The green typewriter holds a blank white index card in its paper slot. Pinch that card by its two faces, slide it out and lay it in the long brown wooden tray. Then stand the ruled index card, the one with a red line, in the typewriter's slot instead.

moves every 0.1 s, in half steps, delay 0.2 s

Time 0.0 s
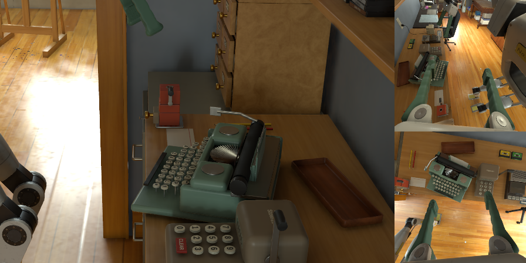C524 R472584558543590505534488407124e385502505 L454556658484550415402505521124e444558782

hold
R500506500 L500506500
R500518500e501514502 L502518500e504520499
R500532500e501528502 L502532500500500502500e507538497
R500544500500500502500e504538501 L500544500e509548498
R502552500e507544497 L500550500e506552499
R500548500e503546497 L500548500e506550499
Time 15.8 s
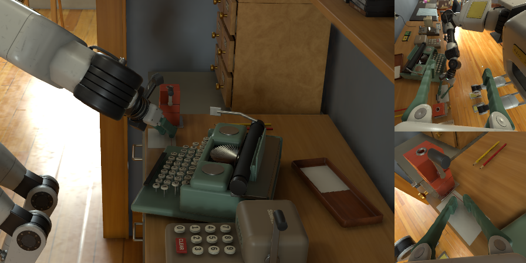C524 R479684655546563563581500441016e455607533 L454586658484550415402505521124e449591781

R478508497
hold
hold
hold
R496490499
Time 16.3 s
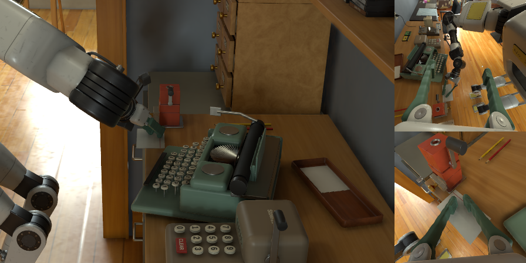C524 R473684655545564562581500441016e454609532 L454586658484550415402505521124e449591781

R494472499500502502514
R491464496509504506500
R481470494518506512500
R468482488528512519500e455520453
R457492484539518525500e433542442
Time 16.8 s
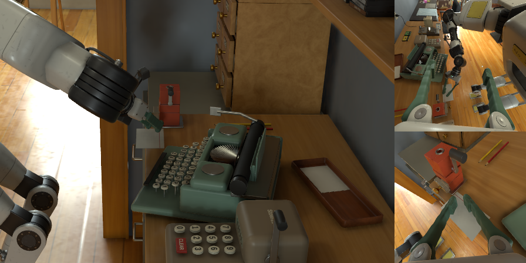C524 R470678654544562565579507440028e452606528 L454586658484550415402505521124e449591781

R449496480547520529500
R448494478551520530500
R452496477552522531500
R455500479552524531500
R463504483552524531500e438548484
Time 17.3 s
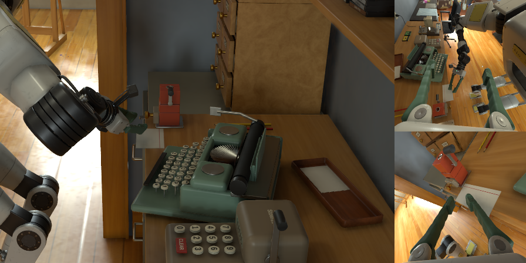C524 R457676648542544579559553439030e432619514 L454586658484550415402505521124e449591781

R469510485552522531500e452546495
R476516486552522531500
R484520490552522531500
R493524494551522530500
R499528496549522530500
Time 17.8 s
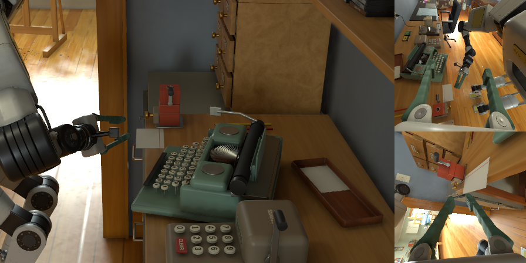C524 R450679645550518585526590466030e418632512 L454586658484550415402505521124e449591781

R502526499541520526500e477560536
R504522499532516520500
R504516499524510514500
R502510500514506509500
hold
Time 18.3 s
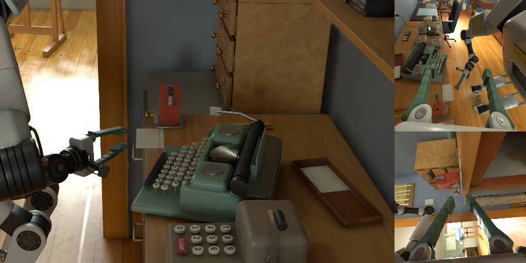C524 R450685644561501579502600498030e412646520 L454586658484550415402505521124e449591781

R500502500502502500500
hold
R500500500
R502500500
R511500505
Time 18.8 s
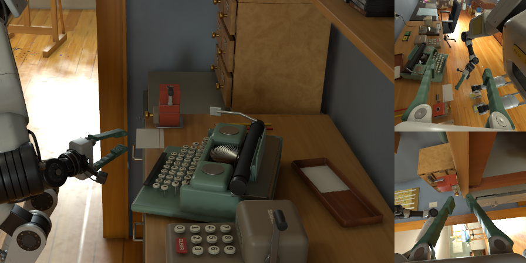C524 R450686644562499578500600501030e411647521 L454586658484550415402505521124e449591781

R523500507
R531500509
R533500510
R529500509
R523500505
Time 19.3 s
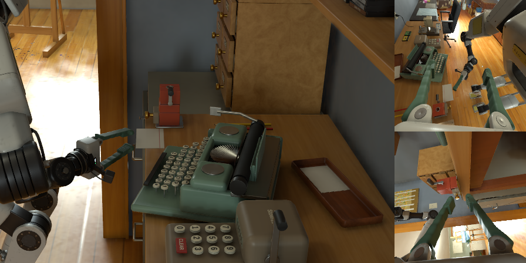C524 R456686646562499578500600501030e414647523 L454586658484550415402505521124e449591781

R514500503
hold
hold
R500500500500500500470
hold
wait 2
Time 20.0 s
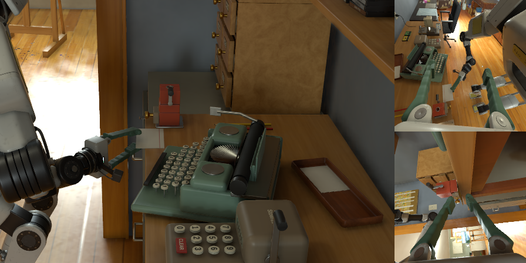C524 R460686647562499578500600501030e415647523 L454586658484550415402505521124e449591781

hold
hold
hold
hold
R500496500
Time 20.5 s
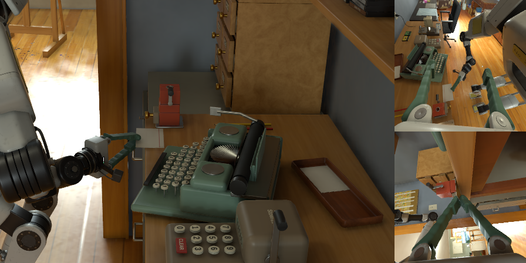C524 R460686647562499578500600500000e415647523 L454586658484550415402505521124e449591781

R500480500e510488492
R501460494499498504500
R511446478499496512500
R521438462502494519500
R531434448502492527500
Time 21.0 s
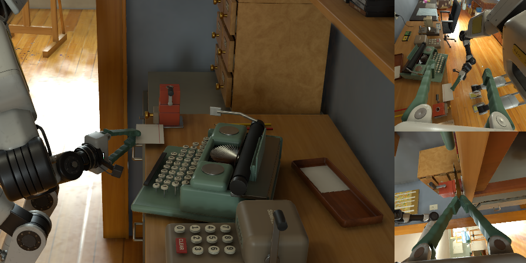C524 R460680646562502579498600500000e417641518 L454586658484550415402505521124e449591781

R537432439501492531500
R538432435501494533500
R536434432500494535500
R539436431500496535500
R539438429498498534500
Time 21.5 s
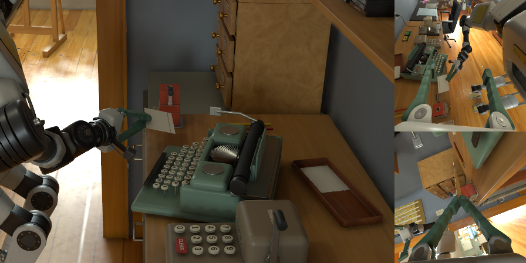C524 R469662630555517582471596500000e413610500 L454586658484550415402505521124e449591781

R541440429498500534500
R541440427498500536500
R540442425498502536500
R540442425496502536500
R545446428496502536500
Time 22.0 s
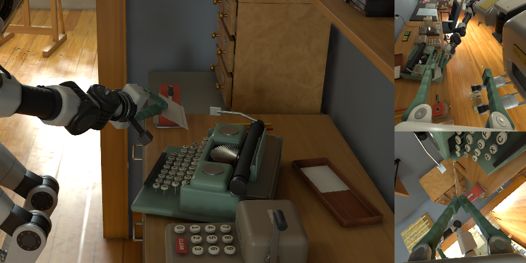C524 R480645611547534582442581499000e398589491 L454586658484550415402505521124e449591781

R551450432498502536500
R556458435500504537500
R559464438498506536500
R565470441498508536500e561484512
R568476446498508536500
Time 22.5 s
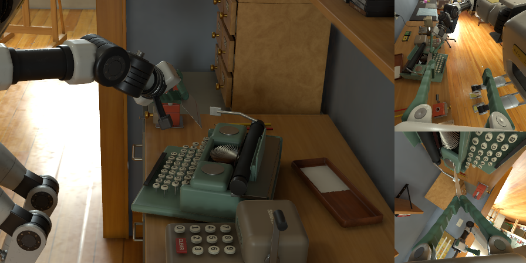C524 R493632591535550579418557501000e400585492 L454586658484550415402505521124e449591781

R576482446498510536500
R579490451498512536500
R579498459498512534500
R580504463499512533500e597470551
R579510469497514530500e591462558
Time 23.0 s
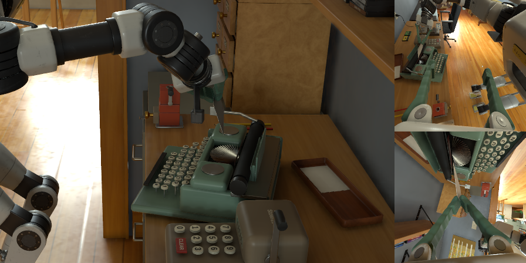C524 R512626576524560576404527509000e422580500 L454586658484550415402505521124e449591781

R579514471496514528500e591454566
R565514478495512521500e576462563
R547510484497508514500e554472549
R525508491498504508500e532486532
R511506496
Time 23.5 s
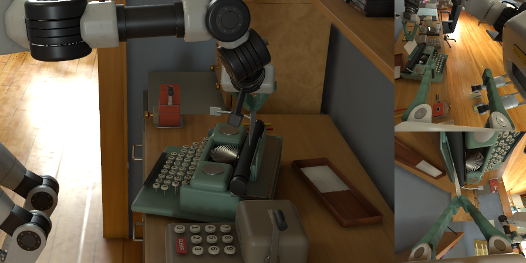C524 R531627568516566573402502520000e443570515 L454586658484550415402505521124e449591781

hold
hold
hold
hold
R500514500
R498528501
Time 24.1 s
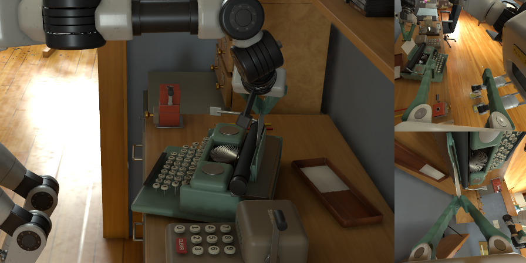C524 R533628567516567573402500521000e444570517 L454586658484550415402505521124e449591781

R498534501
R500534502498500500500
R500534500498500501500
R498536500
R500532500500502502500
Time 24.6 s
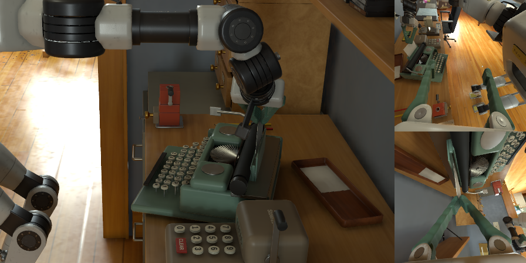C524 R533636568515567572402500521000e445574517 L454586658484550415402505521124e450591781

R500530500
R502526499500500502500
R502522499501500502518
R502512500
hold
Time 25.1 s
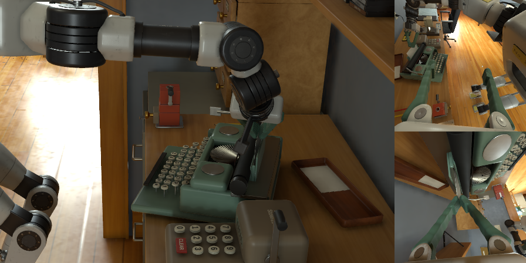C524 R533644567514568572402498521000e446578517 L454586658484550415402505521124e450591781

hold
hold
hold
hold
hold
R499482496500500500506
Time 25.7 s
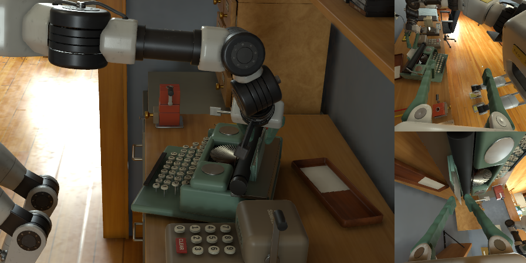C524 R533645567514567572402498522024e446578517 L454586658484550415402505521124e450591781

R498462491
R493446486
R485444484500498502540
R463448481500498502540
R441456480500500500540
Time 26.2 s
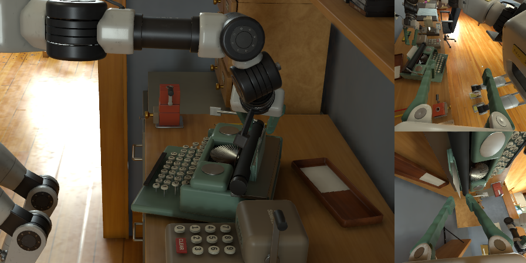C524 R532635565514568572402497521037e445572517 L454586658484550415402505521124e449591781

R423466476500500500535
R421476478e426496448
R440484486e444498467
R463490493
R484498496
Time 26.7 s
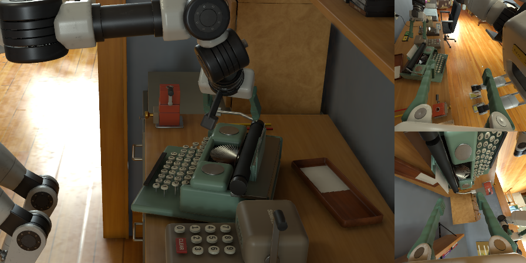C524 R514626559515568572402498522085e427571503 L454586658484550415402505521124e449591782

R496500499
hold
hold
R500500500
hold
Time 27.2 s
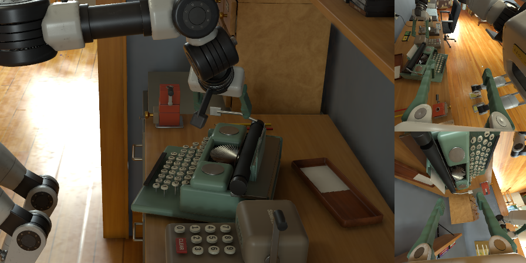C524 R512626559514568572402497521085e425571502 L454586658484550415402505522124e449591781

hold
hold
hold
hold
hold
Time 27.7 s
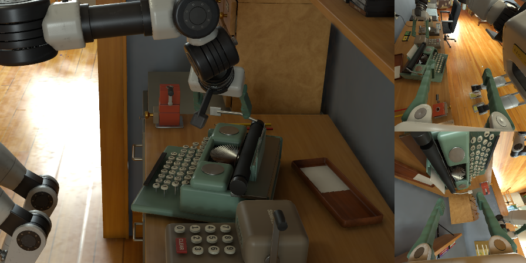C524 R512626559514568572402497521085e426571503 L454586658484550415402505521124e449591781

done
